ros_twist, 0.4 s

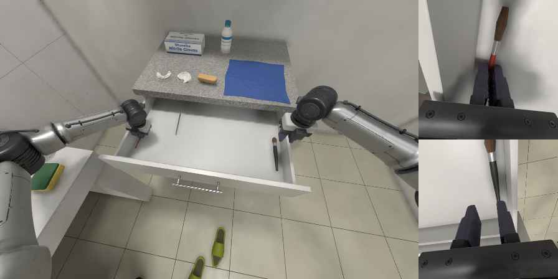R 552 -227 152, 0 0 -100, 2 -100 0, 27. L 538 412 17, -1 24 -97, 3 -97 -24, 6. Camera 226 12 604, 50 9 -86, 18 -98 0

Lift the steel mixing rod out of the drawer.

right_twist: {linear: {x: 0.000, y: 0.000, z: 0.000}, angular: {x: 0.00, y: 0.00, z: 0.00}}
right_gripper: {position: 0.027}
left_twist: {linear: {x: -0.001, y: 0.001, z: -0.002}, angular: {x: 0.00, y: 0.00, z: 0.00}}
left_gripper: {position: 0.016}
